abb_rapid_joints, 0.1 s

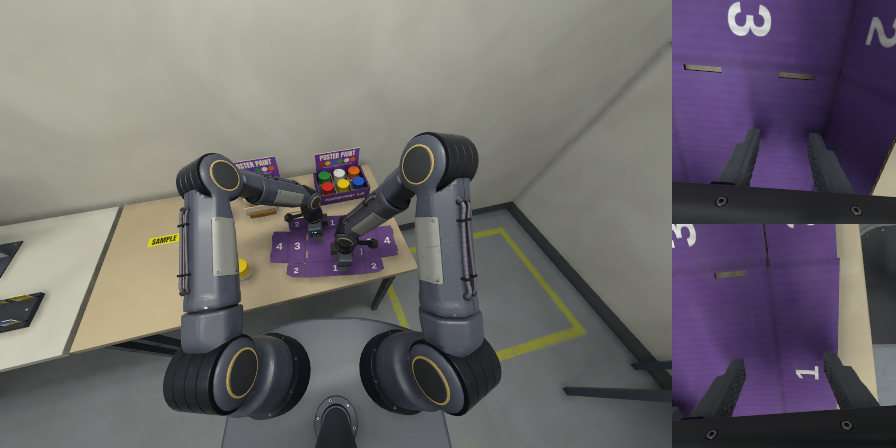R joints -21 56 0 112 -56 22 -18, 407 -33 42, 10 5 -99, -99 -3 -10, 72. L joints -3 65 12 84 -38 39 -49, 523 48 26, 0 -14 -99, 100 3 0, 44. Torso joints 583. Base. Head -1 55. Camera 46 -2 785, 57 -1 -82, -2 -100 0
T_ROB_R: MoveAbsJ [-21.0,56.4,0.0,111.7,-55.8,21.7,-18.0], vmax, fine, tool0;
T_ROB_R: g_MoveTo 71.9;
T_ROB_L: MoveAbsJ [-2.8,65.5,11.9,83.9,-37.9,39.2,-48.9], vmax, fine, tool0;
T_ROB_L: g_MoveTo 43.8;
Set_torso [582.5];
Set_base [0.0,0.0,0.0];
Set_head [-1.4,55.1];

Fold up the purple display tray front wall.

T_ROB_R: MoveAbsJ [-32.9,58.7,-8.3,115.5,-59.8,16.1,-5.5], vmax, fine, tool0;
T_ROB_L: MoveAbsJ [-2.6,67.2,11.3,83.0,-38.3,38.1,-48.9], vmax, fine, tool0;
Set_base [-0.1,0.0,0.0];
